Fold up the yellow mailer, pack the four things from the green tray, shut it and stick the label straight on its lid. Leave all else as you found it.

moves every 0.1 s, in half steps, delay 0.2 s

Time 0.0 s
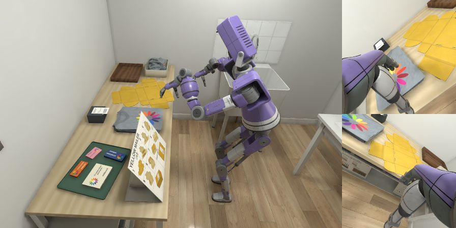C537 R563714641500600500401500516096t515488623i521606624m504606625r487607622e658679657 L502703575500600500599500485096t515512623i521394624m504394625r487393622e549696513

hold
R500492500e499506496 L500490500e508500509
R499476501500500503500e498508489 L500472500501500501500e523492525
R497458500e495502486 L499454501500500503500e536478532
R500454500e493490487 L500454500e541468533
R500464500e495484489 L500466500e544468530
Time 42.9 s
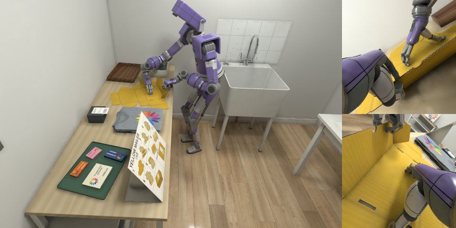C537 R455751676498600501528502404096t515464606i521631606m505637604r487631604e495696751 L493738656466594492591535521000t517463608i520448607m506456563r489457556e591710619

Ri500497503m495488509 Lt498542514i501452514m498445556r498460564
Rm495486510 Lt499538506i500462503m499445537r495439553
Rm495485510 Lt501522499i503481498m500463511r498439523
Ri500497502m495484509 Lt500511497i502492498m500484500r502467501
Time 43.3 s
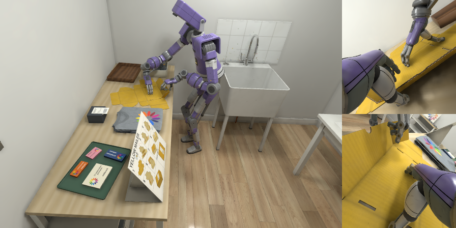C537 R456751676498600501529501404096t515464606i520630607m505636605r487631604e495696751 L493738657467594492592534521078t515501626i519403626m504413625r485428621e591710619

Ri501497502m495483509 Lt499506498m500490500r501486497
Rm495483509 Lm500493500
Rm495482510
Rm495482510
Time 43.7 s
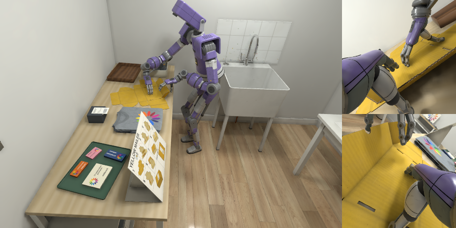C537 R456751676498600500529501404096t515464606i520629607m504635606r487631604e495696751 L493738656467594492592534521096t515512623i521398625m504395625r487394622e591710619

Ri502499501m495481510
Rm495480510
Rm495479510
Ri502500501
Rm495478510
hold
Rm495477511
Ri502500500m495477511
Ri502501500m495476511
hold
Rm495475511
Ri502500499
Rm495475511
Rm495474511
L499500498t500495502i500501500m500502500r500503500
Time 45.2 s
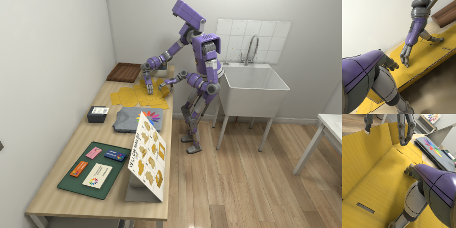C537 R456750675498600500529501404096t515464606i522630607m504632606r487631604e495696751 L493738656467594492592534521096t515512623i521397625m504394625r487393621e591710619

Rm496474512 L498498485501494496500i500502500m500505500r500506500
Rm496474512 L497494468502488492500t500493501i500502500m500507500r500507500
Ri499500500 L497490460503486490500t500494500m500505500r500505500e489496486
L498488458503486489500t500494500i501500499m500506500r500507500
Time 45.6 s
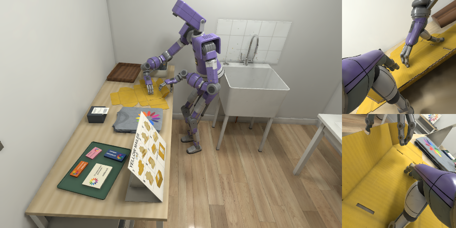C537 R456750675498600500529501404096t515464606i523630607m503632607r487631604e495696751 L493737654468594492591533524093t515508624i521403627m504397625r487398621e591710619

Ri498500500 L498488458503486489500t500496500i501503498m500510500
L498490458503486490500t500495500i500494498m500505500r500506500
Rm497475511 L498494472502490494500t500495500i500490497m500505500r500506500
Lt500495500m500503500r500504500
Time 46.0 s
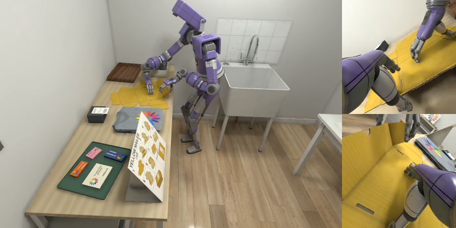C537 R456750675498600500529501404096t515464606i521630607m503631607r487631604e495696751 L494735646476597491591525533079t515501624i521407627m504407625r487405621e589709616

Lt500492501i500507501r500503500
Lt500479500i500518502m500506500
Lt501467497i499524502m500509499
Lt502462492i499523500m500511498
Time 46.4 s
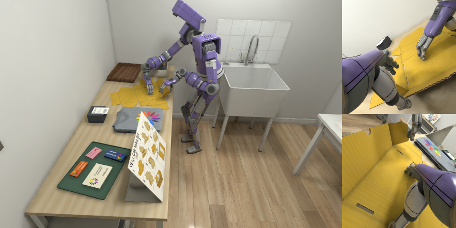C537 R456750675498600500529501404096t515464606i521630607m503632607r487631604e495696751 L494734644478597491590524536073t515494625i521402626m504411625r487410621e589709616

Lt502472492
Lt503468484i500527491m500523496r500505500
Lt502477489i500521492m500522497r500511500
Lt502487494i500513495m500517498r500515500
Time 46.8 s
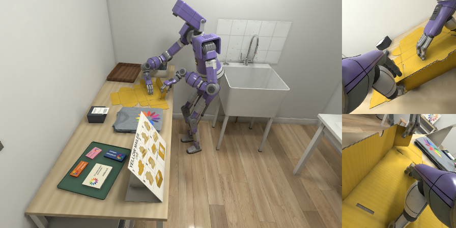C537 R456750675498600500529501404096t515464606i521630607m504631607r487631604e495696751 L494734644478597491590524536018t517459620i520429626m504423623r487411621e589709616

Rm497475512 Lt502487494i500509497r500517500
Lt502485492r500514500
L496500499t503480489i500514495m500510497r500512500
Lt503480489m500511498r500509500
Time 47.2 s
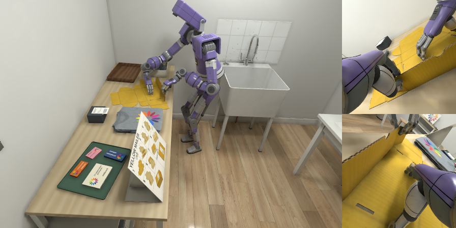C537 R456750675498600500529501404096t515464606i521630607m504631607r487631604e495696751 L494734643478597491590524536000t517452617i520440623m504437623r487429622e589709616

Lt503479488i500516494m501511497r500507500
Rm497475511 Lt503478488i499517494m501511497r500505500
Lt503478487i499518493m501511496r500504500
Lt503477486i499519492m501511496
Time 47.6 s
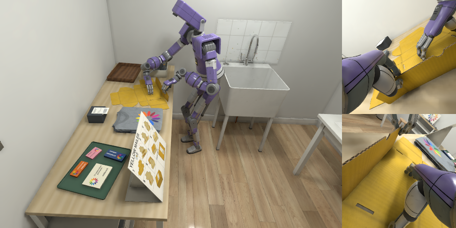C537 R456750675498600500529501404096t515464606i521630607m504631607r487631604e495696751 L494734643478597491590524536000t517451618i521440624m504440624r487440622e589709616

Li499521491m501512495r500503500
hold
Lt503476485
Rm498474511
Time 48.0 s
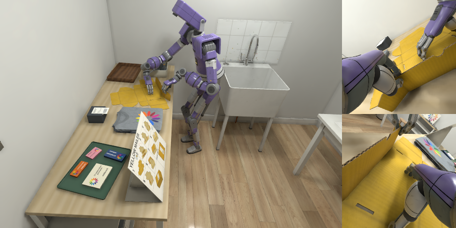C537 R456750675498600500529500404096t515464606i521630607m504632607r487631604e495696751 L494734643478597491590524536000t517451618i518440624m504441625r487444622e589709616

L493502496502500492500
L482500490508498481500
L470500487511498472500
L467502486511500470500
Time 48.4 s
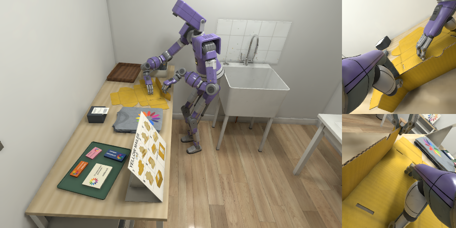C537 R456750675498600500529501404096t515464606i521630607m504631607r487631604e495696751 L493734643483598493591519537000t517451618i516440624m504441625r487445622e585710616

L465504485512500468500
Rm497474511 L465508485512498468500
L463512485512498468500
L465514485511500470500t503476485e433494501
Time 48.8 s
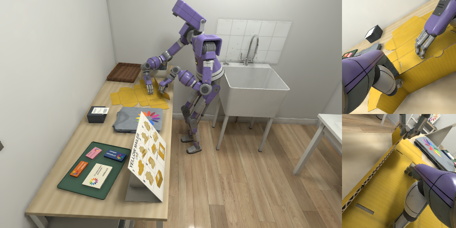C537 R456750675498600500529501404096t515464606i521630607m504631607r487631604e495696751 L487734641504600502593496537000t517451618i516440624m504441625r487445622e571711617

L472512488509500476500e446492499
L484508491506498485500
hold
hold
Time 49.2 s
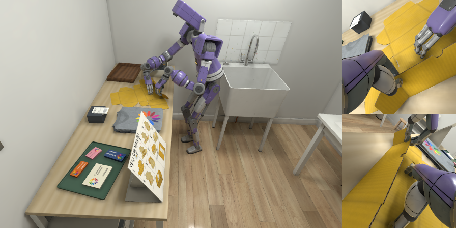C537 R456750675498600500529500404096t515464606i521630607m504631607r487631604e495696751 L483736640520598508591478536000t517450618i516440624m504441625r487445622e560710617

L488508492502500492500
L480514490507500483500
L476518489508498481500t501477485m501512495
L482514490505498485500t500480489i504518493m501511496
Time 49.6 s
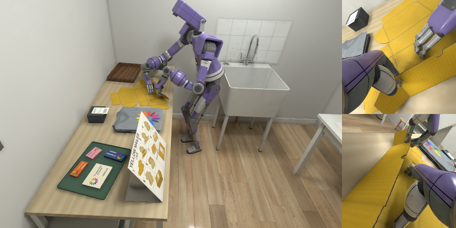C537 R456750675498600500529501404096t515464606i521630607m504631607r487631604e495696751 L482737640526596511589472535000t517450618i517440624m504441625r487445622e557709618

L499500496498498501500t499487493i504513495m500508497
L514488502490498520500t499492497i501509497m500505498
Rm497474511 L525482507487500530500t499497499i497503499m500502499
L529482509488500532500t499499500i497500500m501500500
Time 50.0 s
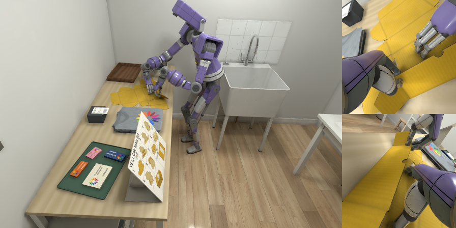C537 R456750675498600500529500404096t515464606i521630607m504631607r487631604e495696751 L482737639525596510589473536000t518450619i521440625m503442625r487445622e557709618

L531482509488502532500t499500499i499500499m500499499r500499500
L533482508489504530500t499499499i499501499m500501499
L536476506490514526500i499500499m500500499r500499500
L532468503494524521500t499500499i499497500m500497500r500497500
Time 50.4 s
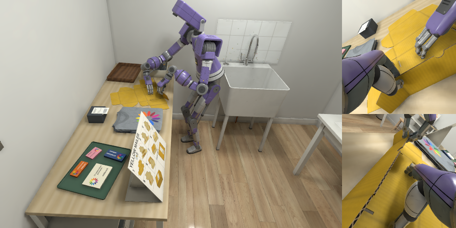C537 R456750675498600500529500404096t515464606i521630607m504631607r487631604e495696751 L489732641501600501594499535000t517454620i518439624m504440625r487443622e572711615

L523462494496530513500t499513502i500489501m500490500r500488500
L514464488498530506500t499527504i500480501m500485500r500483500
Rm497473511 L503478489499520502500t499530504i501481500m500485500r500480500
Lt499520502i501490500m500490500r500488500
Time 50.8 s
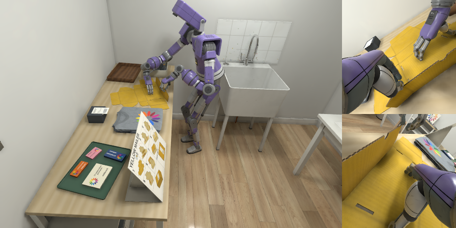C537 R456750675498600500529501404096t515464606i521630607m504631607r487631604e495696751 L493725640492600498598508517021t516465622i517428625m504431625r487433622e580706606

Lt500509501i503499500r500493500
Lt500503501i503503501
hold
Rm497474511
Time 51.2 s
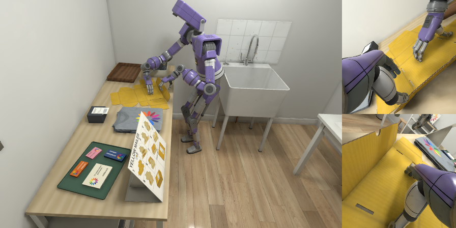C537 R456750675498600500529500404096t515464606i521630607m504631607r487631604e495696751 L493724640491600499599509514050t515485624i520419625m504421625r487420622e581705605

hold
L496502499
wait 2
L496502501
hold
Lt500501500i500499500
Lt500507501i499492501m500510497r501506498
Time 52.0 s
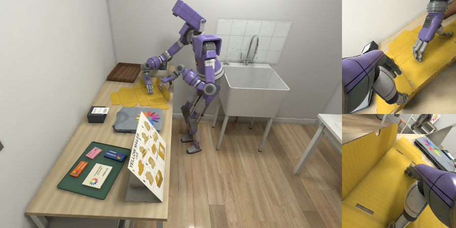C537 R456750675498600500529500404096t515464606i521630607m504631607r487631604e495696751 L493724640491600499599509514050t515485625i521421626m504421625r487420622e580705605

Lt500516501i497483501m501528479r501523488
Lt500522499i495479499m502534460r502539464
Lt500519497i495483496m502521460r502531454
Li497491497m501508474r502515459
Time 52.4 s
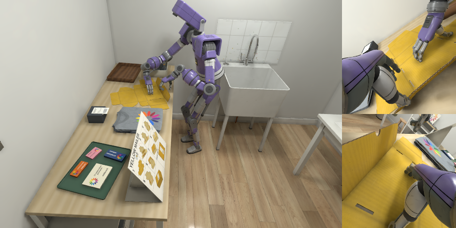C537 R456750675498600500529500404096t515464606i521630607m504631607r487631604e495696751 L493724640491600499599509514060t515501626i518403627m505449604r488445607e580705605

Lm501501488
Lt500502500m501501494
Lr500500498
Lm500500498
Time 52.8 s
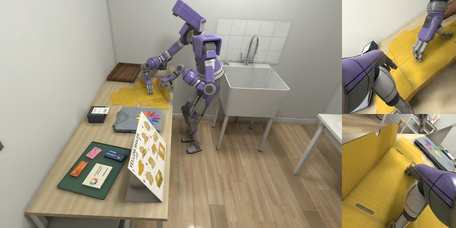C537 R456750675498600500529500404096t515464606i521630607m504631607r487631604e495696751 L493724640491600499599509514071t515512623i515395624m506456576r490460567e580705605

L499502498500502500500t500495502i500502501
L500512494500510508500t500493502e530482478
L503524489501518519500t500488503i500508502m500500498r500499498e559466463
L508532486499522525500t500497500i500503501m500501500r500500499e574458462
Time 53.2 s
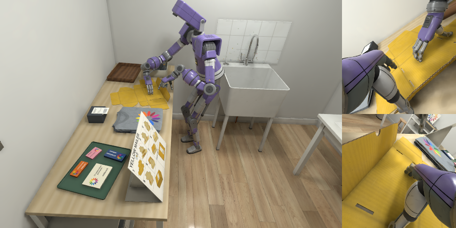C537 R456750675498600500529500404096t515464606i521630607m504631607r487631604e495696751 L493725639489599499599511511067t515509624i515396624m506456574r490460566e582704603

L508534488500524527500t500498499i500507500m500500501
L502540488500524527500i500505500m500500501r500500501
L494546486501522525500t500498500
L473536477501518519500t500495501i500504501
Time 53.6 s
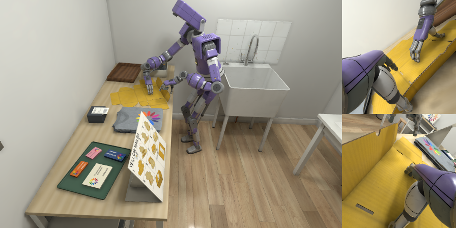C537 R456750675498600500529500404096t515464606i521630607m504631607r487631604e495696751 L494732637471596502596529495058t515503624i515405626m506456574r490460566e596695596

L451522469501514511500t500498500i500501500
Rm497474511 L434508470501512502500t500495501i500505501m500500499r500500499
L428504476502512501500t500488501i500512501m500500497r500500497
L424500496502514501500t500501499i500498499m500500501r500501500
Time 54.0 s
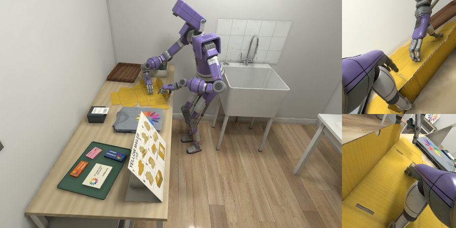C537 R456750675498600500529501404096t515464606i521630607m504631607r487631604e495696751 L486737632463593506592537485053t515500625i515408626m506456574r490460566e592692592

L426500518500514500500i500494499m500500501r500500501
L438500540500514500500t500508499
L452500557500514500500t500504499
L471500569500514500500
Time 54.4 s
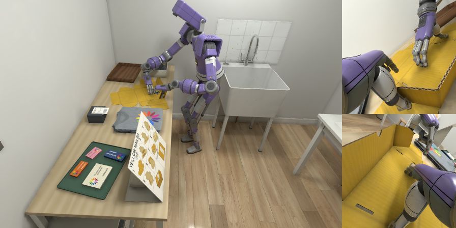C537 R456750675498600500529501404096t515464606i521630607m504631607r487631604e495696751 L472737635464593510589537476055t515502624i515406626m506456574r490460566e576693590

L485502573500514500500t501499500
L494502548
Lt501497501
L497500503
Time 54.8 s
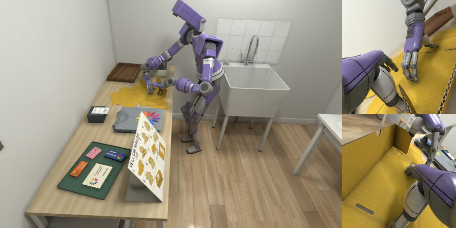C537 R456750675498600500529500404096t515464606i521630607m504631607r487631604e495696751 L468737648465593512587537468058t514504624i515406626m506456574r490460566e569697594

Lt502497501
L499498498501502498500t502496501i500501500
L507478483499514498500t501493499i500507496
L514454467497528495500t501490493i500511489
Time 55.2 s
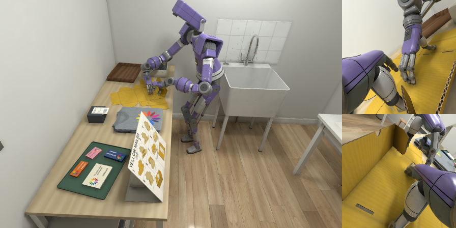C537 R456750675498600500529500404096t515464606i521630607m504631607r487631604e495696751 L468736648465593513587537468055t515501624i515406626m506456574r490460566e569697594

L509448450497536491500t500489486i500512484
L496458444495536488500t501489484i501510486
L480468435492534485500t501490488i501503492
L469478435490532484500t501495494i501503497
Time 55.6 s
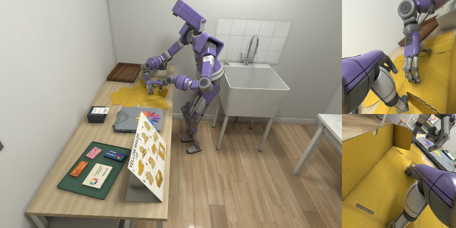C537 R456750675498600500529501404096t515464606i521630607m504631607r487631604e495696751 L470727638474595517578531445031t516486610i516423609m506456574r490460566e563678579

L461490434489532486500t500497498i500503500
L458502437491534489500t500498500i500502500
L453522440492534491500t500494499i500505499m500500498r500500498
L448540443492532491500t500499500i500501500m499500500r500501500
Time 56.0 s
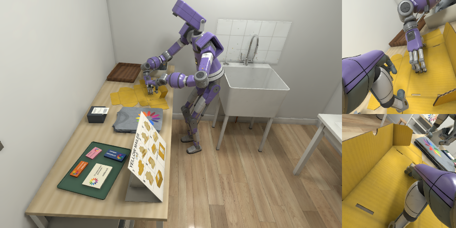C537 R456750675498600500529501404096t515464606i521630607m504631607r487631604e495696751 L464725627485598514568521429026t516481606i516425608m506456574r490460566e553668576

Rm497475511 L446552444492530493500t500501500m500500501r500500501
L447558447493528496500m500500501r500500501
L461570457495520496500i500499500
L476584470495512496500
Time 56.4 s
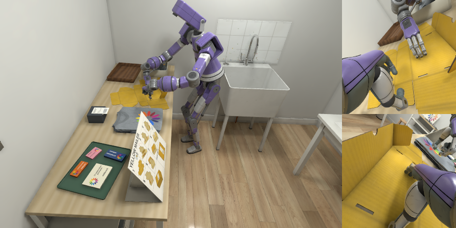C537 R456750675498600500529501404096t515464606i521630607m504631607r487631604e495696751 L454734615493599513551515415024t516480606i516426608m506456574r490460566e538673586

L486580485
L492562498
L494536507
L492516512
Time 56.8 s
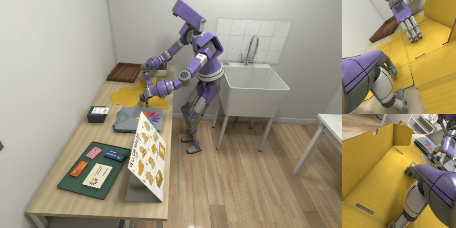C537 R456750675498600500529500404096t515464606i521630607m504631607r487631604e495696751 L451749612495599512546513412025t516481606i516426607m506456574r490460566e528678597

L491506516
L493504517
L495504511
L496504507
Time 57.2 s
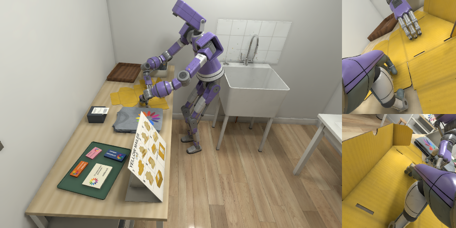C537 R456750675498600500529501404096t515464606i521630607m504631607r487631604e495696751 L450750615495599510546512412025t516481606i516426607m506456574r490460566e527679598

hold
hold
L497496503507500504500t501498499
L498488501513500506500
L498482499522500511500
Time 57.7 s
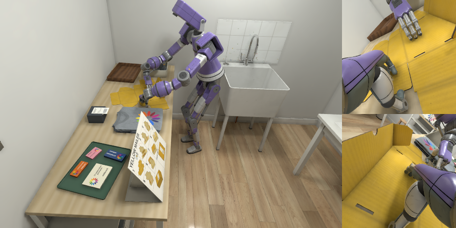C537 R456750675498600500529500404096t515464606i521630607m504631607r487631604e495696751 L450750615494599511546512412026t516482607i516426607m506456574r490460566e527679598

L498476501527500514500t502497499
L499472504529500515500
L496468507527500514500t502497499
L493462517517500507500e513496485
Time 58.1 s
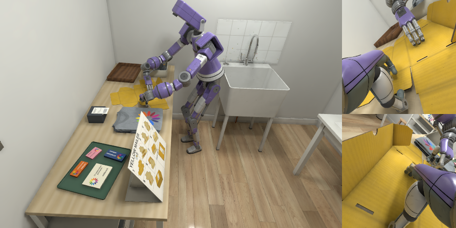C537 R456750675498600500529500404096t515464606i521630607m504631607r487631604e495696751 L450745615486596525544529415026t516482607i516426607m506456574r490460566e530681597

L487458530502500499500t502497499
L483460543488500492500
L480468553479500487500
L480480559473500486500t502499500
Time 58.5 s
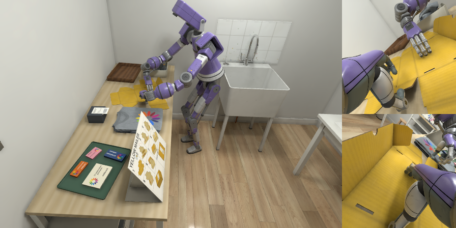C537 R456750675498600500529501404096t515464606i521630607m504631607r487631604e495696751 L449737619483593532543537418024t517480606i516426607m506456574r490460566e532678594

L480490561473500486500
L480504559481500488500
L478514558488500492500t501501501
L481530555493500496500
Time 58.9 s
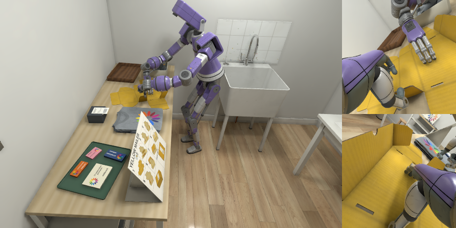C537 R456750675498600500529500404096t515464606i521630607m504631607r487631604e495696751 L445732629492599515546517413023t518479605i516426607m506456574r490460566e527674594

L483546551t500503502e477512535
L484560547t499504502
L483550537t499503501
L497504495t499502501
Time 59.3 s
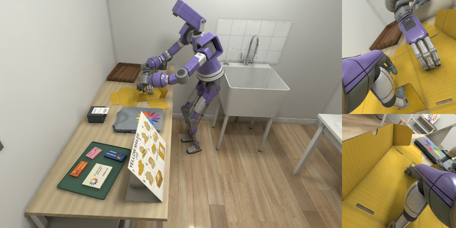C537 R456750675498600500529500404096t515464606i521630607m504631607r487631604e495696751 L442738641495599510546512412024t518480606i516426607m506456574r490460566e521676602

L514452452t499501500
L541432431
L564446438
L581464445501502498500t500499500e579476423
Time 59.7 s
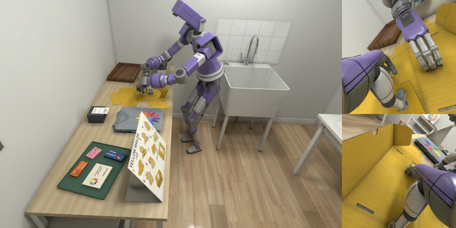C537 R456750675498600500529500404096t515464606i521630607m504631607r487631604e495696751 L443736637494599510546512412026t517482607i516426607m506456574r490460566e526674595

L589474445502504499500e586476430
L591498441
L592516438502502499500
L588528435
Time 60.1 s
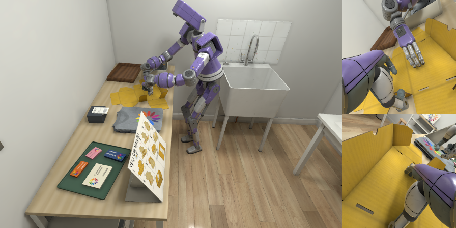C537 R456750675498600500529500404096t515464606i521630607m504631607r487631604e495696751 L463729624494599511545512411025t517481607i516426607m506456574r490460566e543670581

L587532434502502499500
L585534433
L582538435502502499500
L567556443e547494491
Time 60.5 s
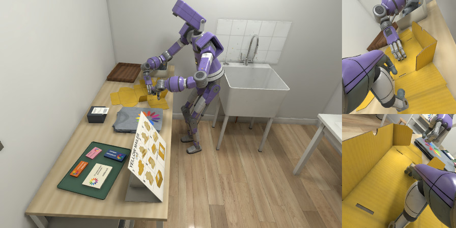C537 R456750675498600500529500404096t515464606i521630607m504631607r487631604e495696751 L479734613494599512544513411025t517481607i516426607m506456574r490460566e561668574

L547572454
L522570475
L504556495500502500500
L493528508
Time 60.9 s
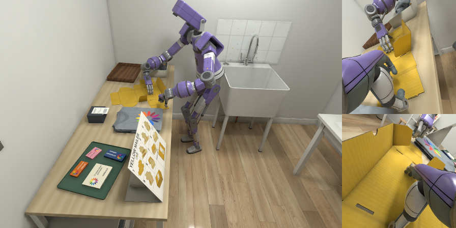C537 R456750675498600500529501404096t515464606i521630607m504631607r487631604e495696751 L492745602494599513544514411025t517481607i516426607m506456574r490460566e567670574

L494512513
L494504513
L494504513
hold
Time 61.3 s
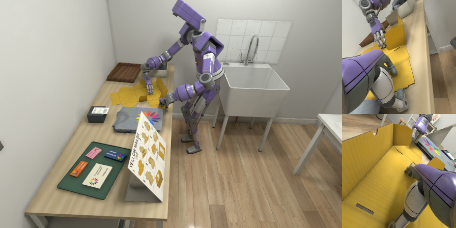C537 R456750675498600500529501404096t515464606i521630607m504631607r487631604e495696751 L492750603494599512543514411025t516481606i516426607m506456574r490460566e566672575

hold
Lt501498499
hold
L496504507t501497499
L496498505t501497499
L497490503
L497482503t502496499
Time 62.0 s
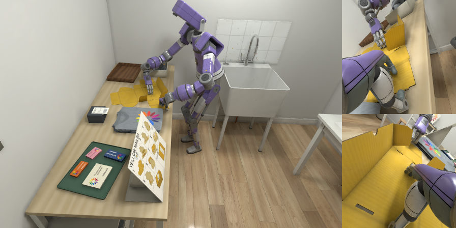C537 R456750675498600500529500404096t515464606i521630607m504631607r487631604e495696751 L491750603494599512543513411026t517482607i516426607m506456574r490460566e566672575

L496478505
L495472509506498502500
L494466513511498503500
L492458519521500508500
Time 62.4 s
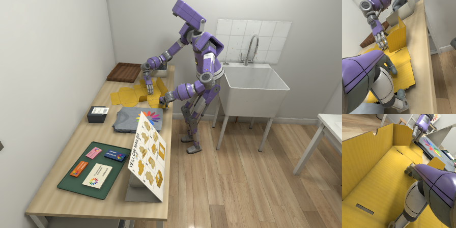C537 R456750675498600500529500404096t515464606i521630607m504631607r487631604e495696751 L491746604494599512543514411026t517482607i516426607m506456574r490460566e567670574

L489454528528500512500t502496498
L489454530526500512500t499500500
L490460528522500511500
L496476501519500508500t498502501e505498497
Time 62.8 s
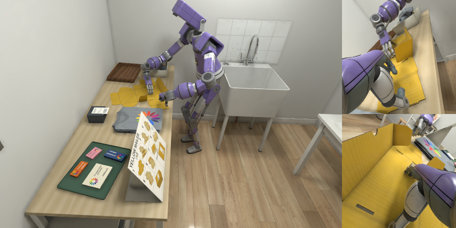C537 R456750675498600500529500404096t515464606i521630607m504631607r487631604e495696751 L490737608487595527542530414022t519478605i516426607m506456574r490460566e570669574

L505496468517500507500
L510526451
L511546455502500501500
L506540475
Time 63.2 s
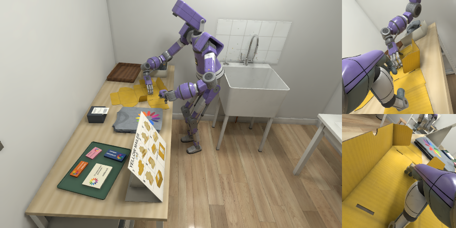C537 R456750675498600500529500404096t515464606i521630607m504631607r487631604e495696751 L490733607481590538539543419024t517480606i516426607m506456574r490460566e571670574

hold
hold
hold
Rm498476511 L499510498489500495500
